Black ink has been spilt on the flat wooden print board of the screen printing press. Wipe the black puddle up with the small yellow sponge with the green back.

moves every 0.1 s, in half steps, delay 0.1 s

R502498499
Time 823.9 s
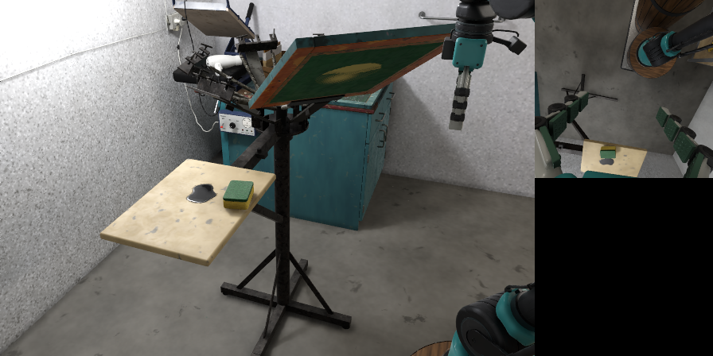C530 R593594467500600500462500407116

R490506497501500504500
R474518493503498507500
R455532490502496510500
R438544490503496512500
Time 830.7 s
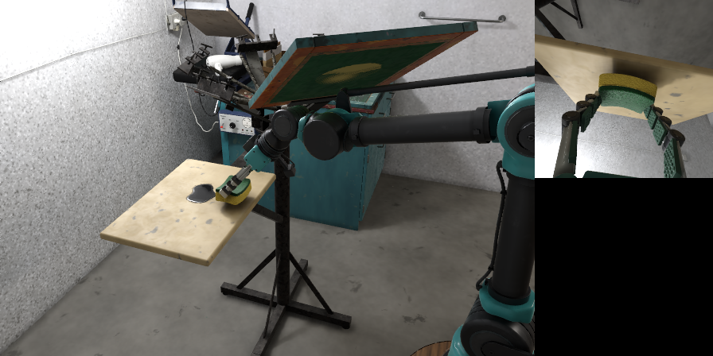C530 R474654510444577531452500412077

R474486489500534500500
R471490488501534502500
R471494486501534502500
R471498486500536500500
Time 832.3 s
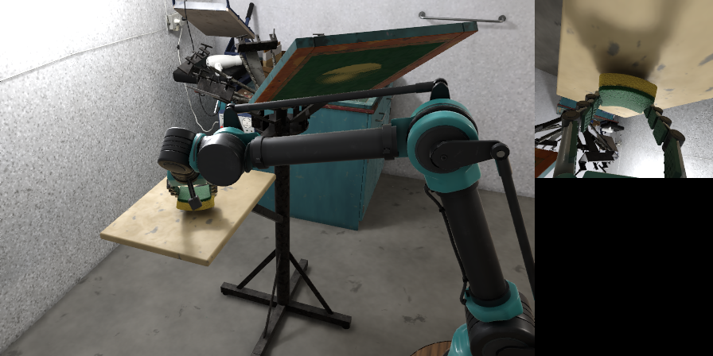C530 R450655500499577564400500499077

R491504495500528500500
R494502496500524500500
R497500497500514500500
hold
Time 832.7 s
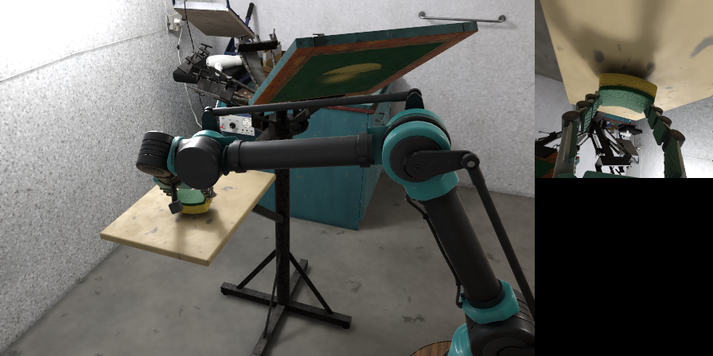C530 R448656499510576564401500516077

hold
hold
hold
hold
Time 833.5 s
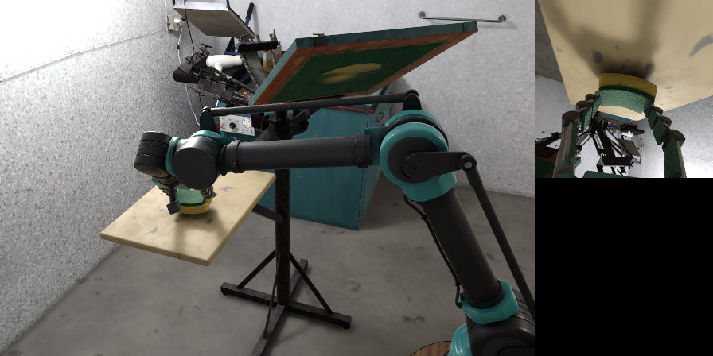C530 R448656499510577564401500516077

hold
R504510500
R504524500
R503526501
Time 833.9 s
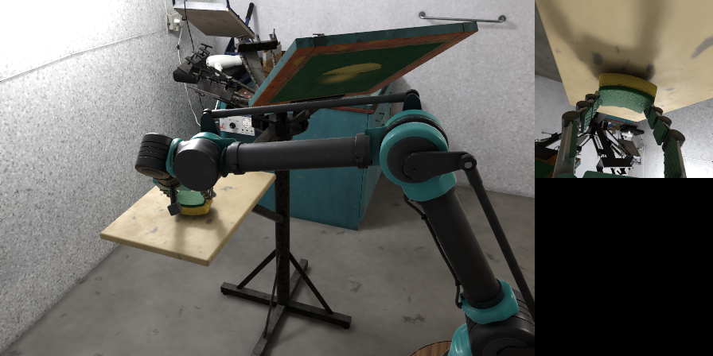C530 R449659499510576564401500516077

R503520503
R505510513
R505504524
R506502530
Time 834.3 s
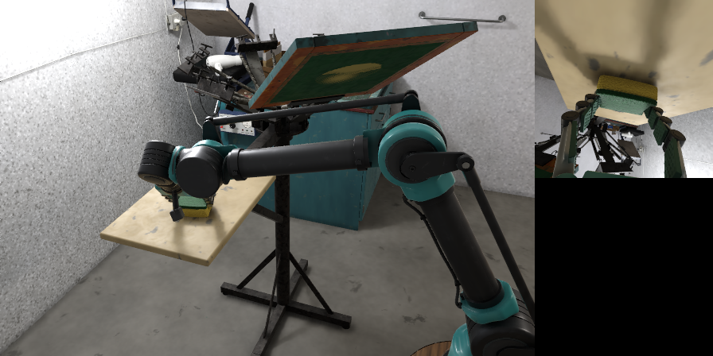C530 R449661502510576564401500515077

R508500531
R507500529
R507500529
R507500527
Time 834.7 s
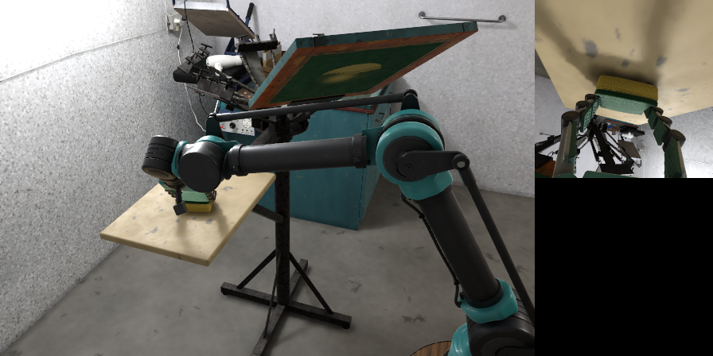C530 R450661508510577564401500516077

R506500526
R506498526
R508498525
R507500523
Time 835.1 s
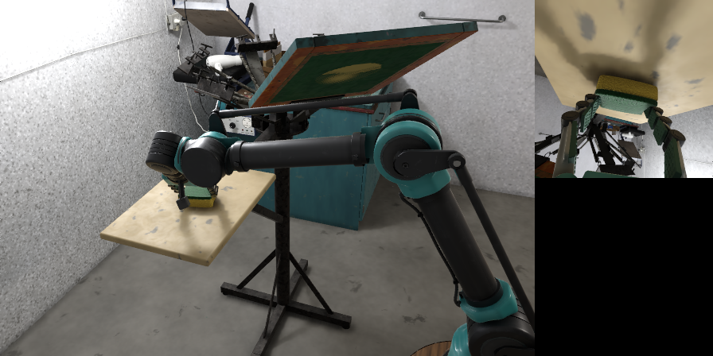C530 R451661513510577563401500516077

R506500521
R506500521
R506500521
R504500522
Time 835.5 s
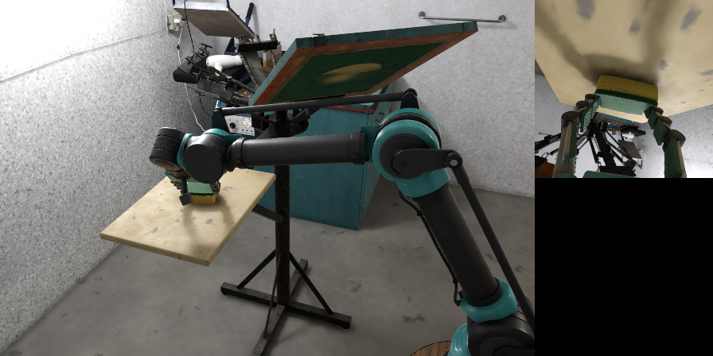C530 R452661517510577564401500516077

R504500520
R506500519
R505500517
R505500517
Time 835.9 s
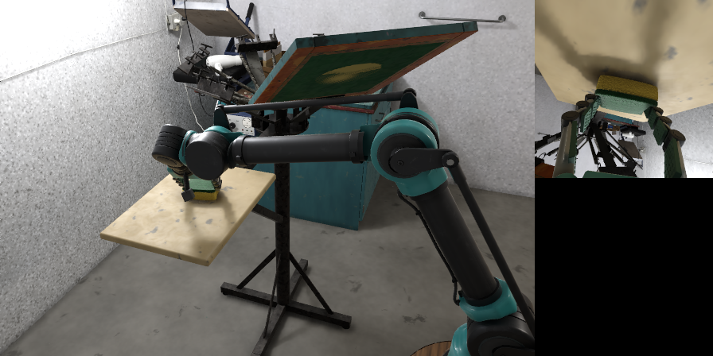C530 R452661521510577564401500516077

R505500517
R505498517
R507498517
R506500515
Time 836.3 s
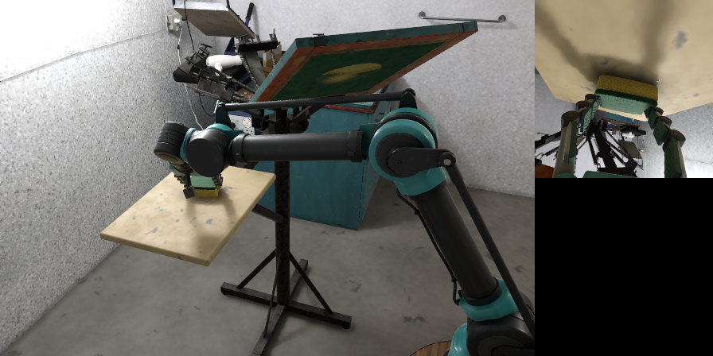C530 R453661524510577564401500516077

R504500516
R503500514
R505498513
R505498513
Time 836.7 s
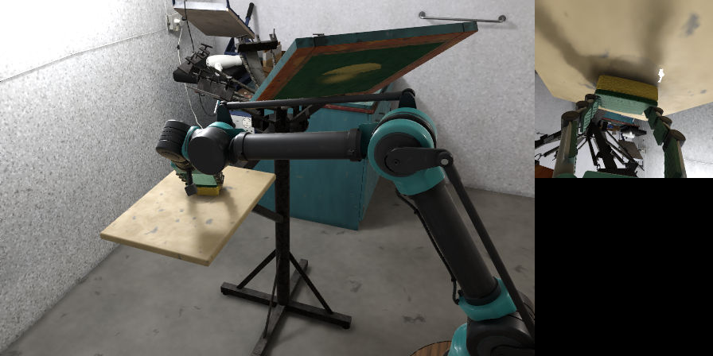C530 R453661527510577564401500516077

R503500514
R503500514
R505498513
R505498513
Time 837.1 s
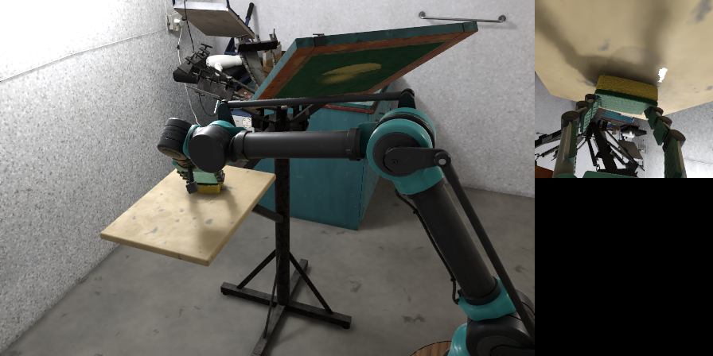C530 R454661530510577564401500515077

R504500511
R504500511
R504498511
R504498511
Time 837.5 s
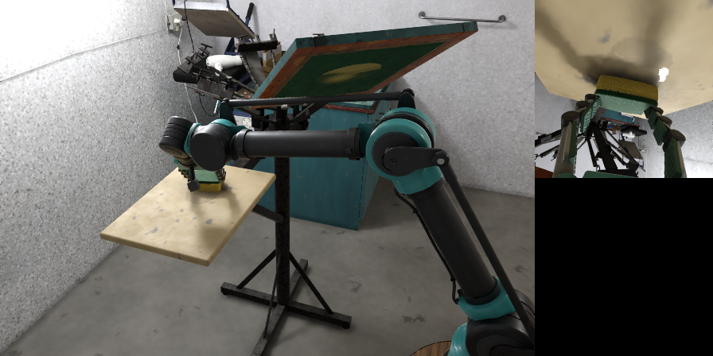C530 R454661532510577564401500516077

R504500509
R504500509
R504500509
R504498509
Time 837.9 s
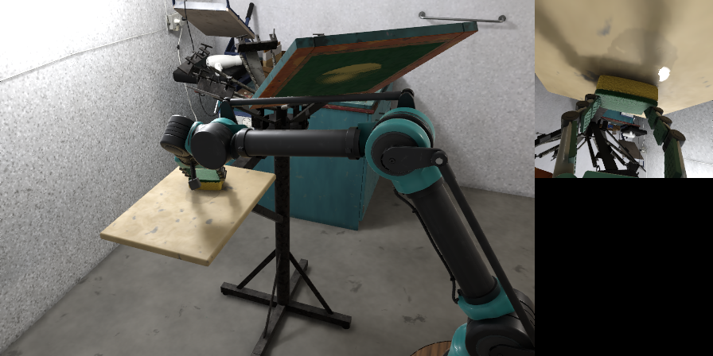C530 R454661533510577564401500516077

R504498509
R504500509
R504500509
R503500507
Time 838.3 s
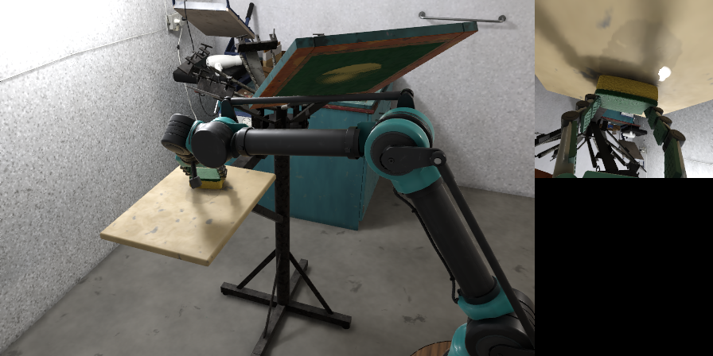C530 R455661535510577564401500516077

R503500507
R504498509
R504498509
R503500507
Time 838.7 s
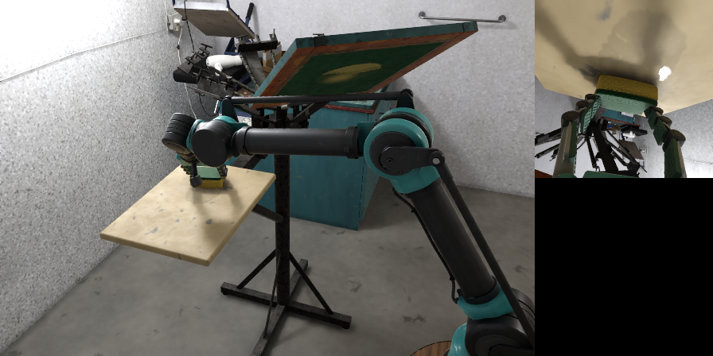C530 R455661536510577563401500516077

R502500506
R503500507
hold
R504498505
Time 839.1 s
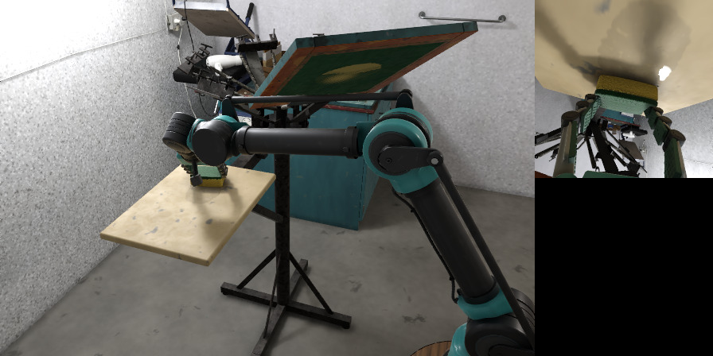C530 R455661538510577564401500516077

R504498505
R505500507
R502500506
R502498506
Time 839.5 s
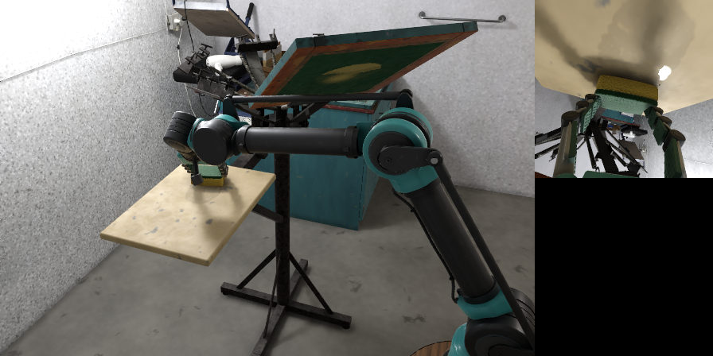C530 R455661539510577564401500515077

R504498505
R504500505
R504500505
hold
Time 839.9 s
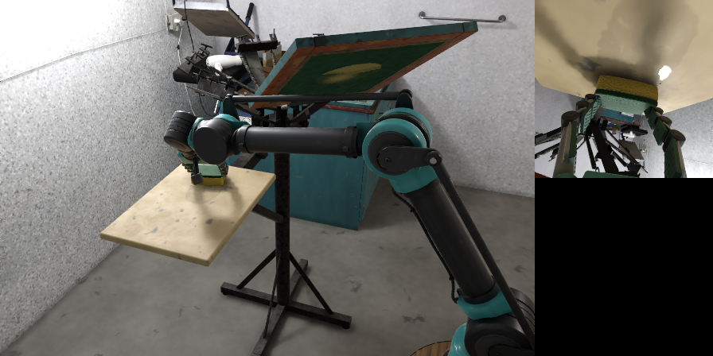C530 R455661539510577564401500515077

hold
hold
hold
hold
